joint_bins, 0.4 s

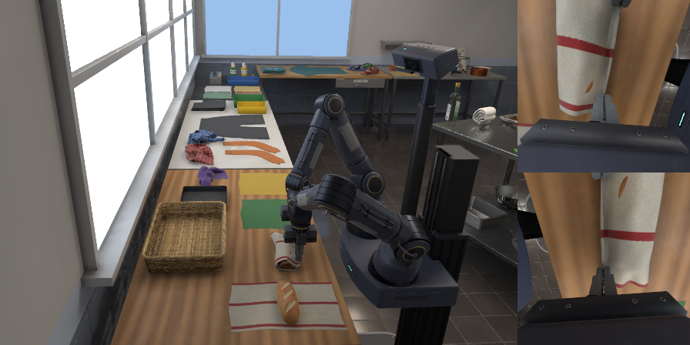R joints -14 29 2 125 -35 37 -44, 348 -131 38, -1 0 -100, 100 0 -1, 2. L joints 3 51 45 115 -62 60 -8, 357 18 36, -1 -1 -100, -100 0 1, 2. Torso joints 489. Base. Camera 613 1289 905, -8 -92 -39, -100 7 2

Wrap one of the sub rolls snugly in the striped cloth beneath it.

128 128 127 130 127 126 129 23 127 128 127 130 126 127 131 28 128 128 128 128
